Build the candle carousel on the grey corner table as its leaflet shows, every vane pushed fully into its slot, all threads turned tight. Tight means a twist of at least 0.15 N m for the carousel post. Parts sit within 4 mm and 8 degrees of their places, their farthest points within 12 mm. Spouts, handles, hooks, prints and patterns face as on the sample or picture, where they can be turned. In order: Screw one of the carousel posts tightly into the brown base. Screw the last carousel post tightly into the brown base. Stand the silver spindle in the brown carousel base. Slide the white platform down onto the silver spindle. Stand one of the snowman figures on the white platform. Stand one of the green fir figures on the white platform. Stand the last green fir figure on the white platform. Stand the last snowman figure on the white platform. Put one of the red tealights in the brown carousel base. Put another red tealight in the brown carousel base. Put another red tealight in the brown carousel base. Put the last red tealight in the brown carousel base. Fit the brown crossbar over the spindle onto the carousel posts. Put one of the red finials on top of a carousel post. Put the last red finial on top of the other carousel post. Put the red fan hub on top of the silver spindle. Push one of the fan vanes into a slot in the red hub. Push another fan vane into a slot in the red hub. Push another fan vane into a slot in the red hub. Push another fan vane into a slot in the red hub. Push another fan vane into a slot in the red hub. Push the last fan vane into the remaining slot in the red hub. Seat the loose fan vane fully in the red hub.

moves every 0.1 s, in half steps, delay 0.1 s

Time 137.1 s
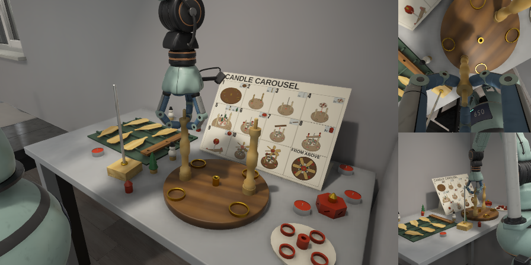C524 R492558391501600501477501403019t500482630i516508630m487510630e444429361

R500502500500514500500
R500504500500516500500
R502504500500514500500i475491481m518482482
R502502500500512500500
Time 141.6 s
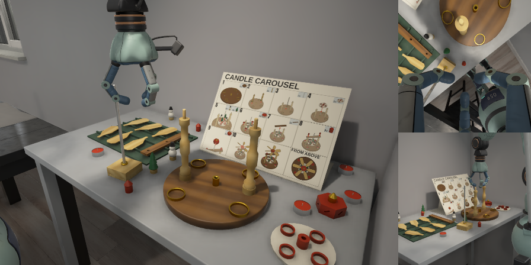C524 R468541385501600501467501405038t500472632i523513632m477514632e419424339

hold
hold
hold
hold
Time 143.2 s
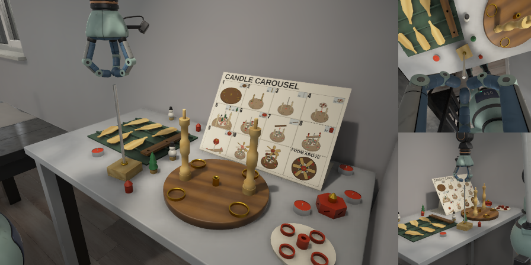C524 R449531405500600501510501400016t500482631i513508630m487507630e414423340

R500500500
R500502500
R500516500
R498532498500498500500
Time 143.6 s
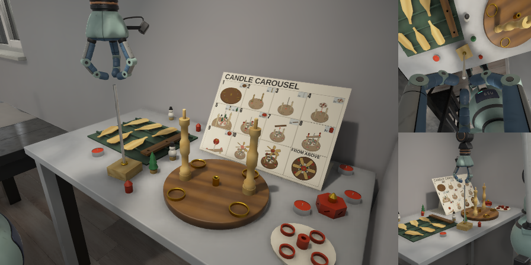C524 R448532405500600501510501400024t500480633i517510633m483509633e414423341

R498546500
R498552500
R500542500
R500528500
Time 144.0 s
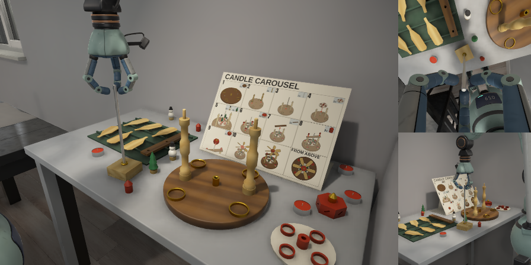C524 R448542405500600500511501401024t500480633i517510633m483510633e417425346

R500514500
hold
hold
hold
R498500498t500506500i496497500m504498500
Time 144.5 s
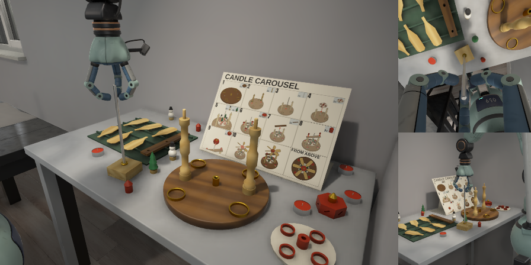C524 R448544405500600501511501401024t500480633i517510633m483510633e417425347

R498500498500500498500
Ri495497500m504498500
Rt500504500i495498500m505498500
Rt500504500i495498500m504498500
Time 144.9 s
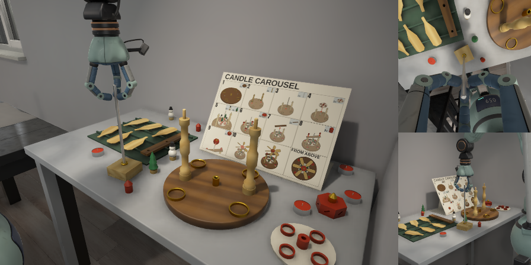C524 R448544405501600501511501401013t500486633i513507633m487507633e417425346

R500496500t500504500i495498500m504497500
R500474500t500505500i495497500m504497500
R500448500t500505500i495497500m505497500
R500416500t500502498i497498497m503498497
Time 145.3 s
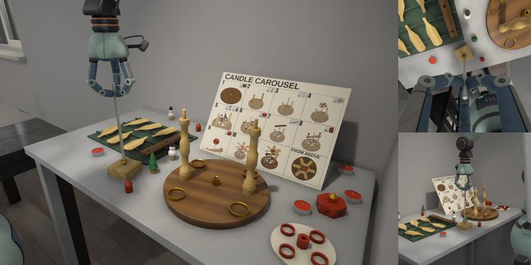C524 R448538405501600501511501401005t500490634i509505634m491505634e415424343

R504398496t500505494i492495492m508495492
R528420470498502500500t500509491i487492487m513493487
R559454442498504502500m513493489
R582486430500506502500t500509494i488493490
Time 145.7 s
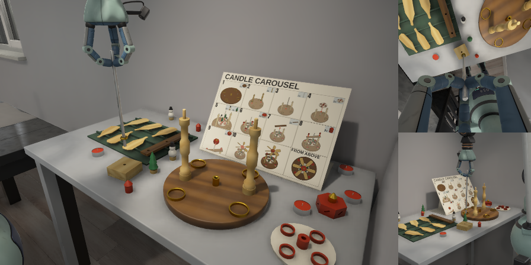C524 R454521399500600501509501400003t500491632i508505632m491505632e411421333

R598504429500506500500
R607510440498506500500
R614504453498506500500
R619496467498506498500
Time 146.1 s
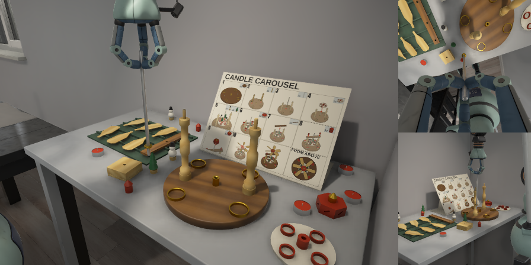C524 R476522386499600501505501400003t500491632i508505632m491505632e416422336

R620490479498506498500
R621486489498506498500
R618490499
R596524505500502498500
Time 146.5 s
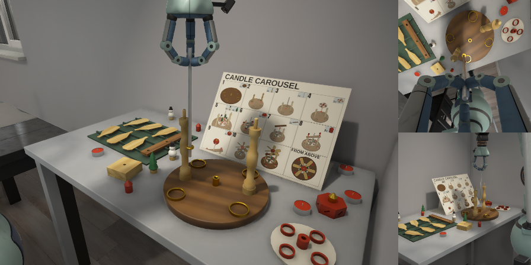C524 R502519383500600500501500400003t500491632i508505632m491505632e431428342

R568556507500502498500
R536564505
R510556503
R500532502
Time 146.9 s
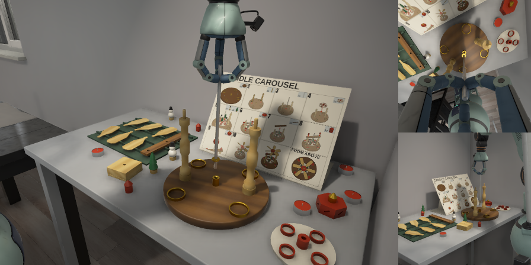C524 R511531384500600500500500400003t500491632i508505632m491505632e441433347

hold
R500502500
hold
hold
R500504502
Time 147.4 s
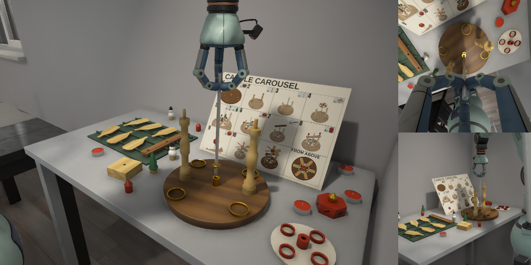C524 R512532384501600500500500400003t500491632i508505632m491505632e442434347

R500508502498500500500
R502512502
R502510502498502500500
R500510502
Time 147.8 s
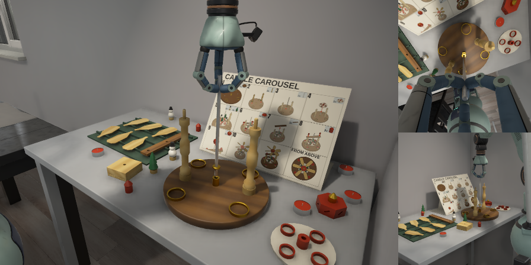C524 R512534384500600499500499400003t500491632i508505632m491505632e443435348

R500510500
R500510500
R500510500
R500510500
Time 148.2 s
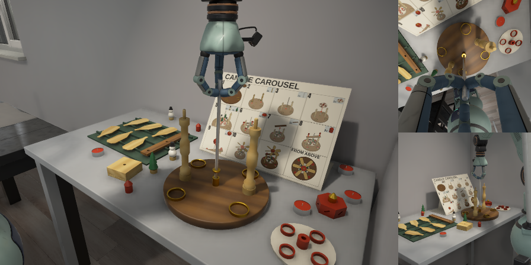C524 R512536384501600499499499400003t500491632i508505632m491505632e443435348

R500508500
R500508500
R500510500
R500510500
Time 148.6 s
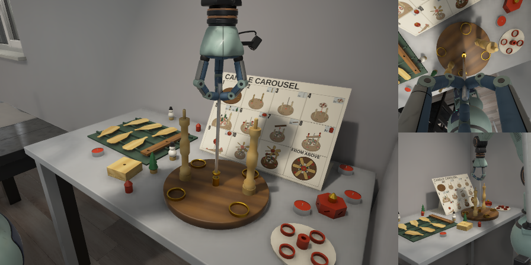C524 R512538384501600499499499400003t500491632i508505632m491505632e444436349

R500510500
R500508500
R500506500
R500500500
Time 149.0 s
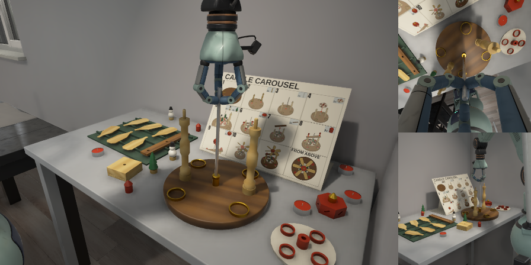C524 R512540384501600499499499400003t500491632i508505632m491505632e445436349

hold
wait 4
Rt499500500i506504503m494504503
Ri508505505m492505505
hold
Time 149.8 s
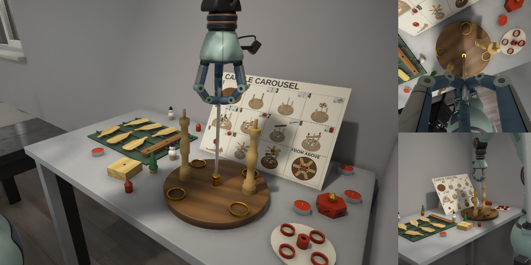C524 R512540384501600499499499400008t500491632i511507634m488507634e445436349

Ri509504505m491505505
Ri505502503m496502503
Ri501500502m500500502
Ri497499502m503498502
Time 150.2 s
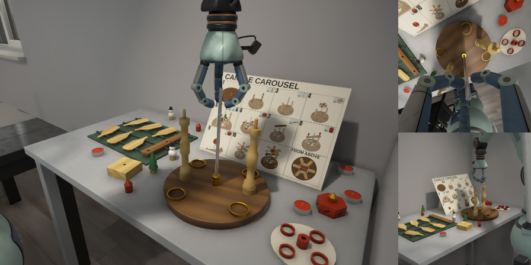C524 R512540384501600499499499400019t500491632i518510639m482511638e445436349

hold
Ri498499502m502499502
Ri500500502m500500502
Ri501500502m499501502
Ri502501502m498501502
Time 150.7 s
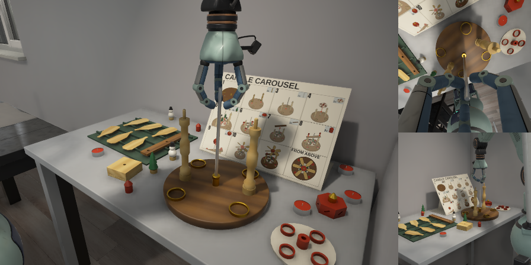C524 R512540384501600499499499400016t500491632i517510642m483510642e445436349

R500496500i504502504m496502504
R500478500i504503504m496502504
R502458498
R515450485496502502500i502501502m498501502
R528460470492504503500i501500501
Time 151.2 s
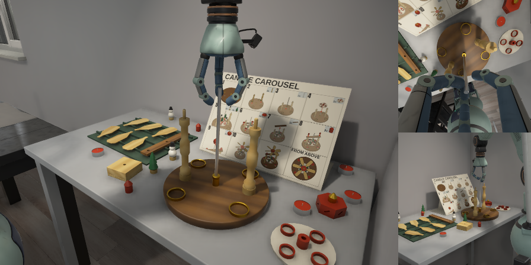C524 R512533384501600499499499400022t500491632i521512646m479512646e443435348

R546504455486508505500
R559548442482512505500
R565564433478514504500
R562562429478514504500
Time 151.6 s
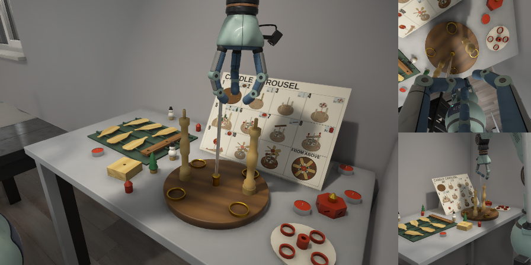C524 R523537373496599488492487401024t500491632i522512647m478512647e454442349

R559566432478514504500
R559570438478512504500
R561578441476512502500
R558580446476512502500
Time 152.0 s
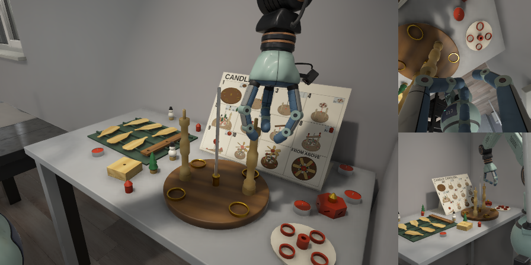C524 R536551358490595472483471406024t500491632i522512647m478512647e470457350

R556586448476514502500
R554586452476512500500
R547590458476512500500
R541590465480510498500
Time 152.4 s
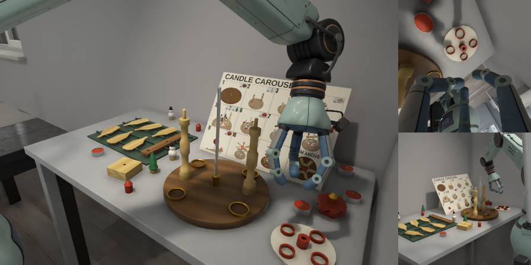C524 R548569346485589457475454415024t500491632i522512647m478512647e484481350

R526574480488506499500
R511552491
R500526498498500498500
hold
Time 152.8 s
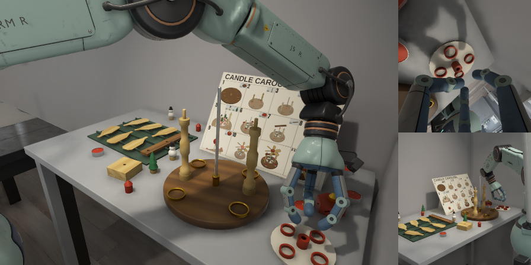C524 R552583342482585451471447420023t500491632i522512647m478512647e488495350

R500500502
hold
R500502500
R500514500
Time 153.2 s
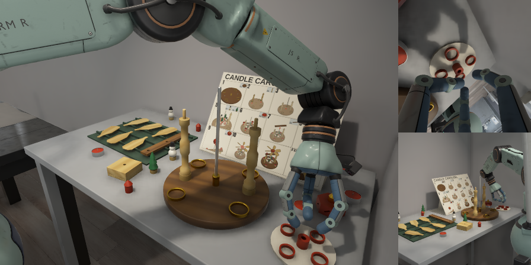C524 R552583342483585450471447420023t500491632i522512647m478512647e488494350

R500528500
R500538500
R500540498
R500534498
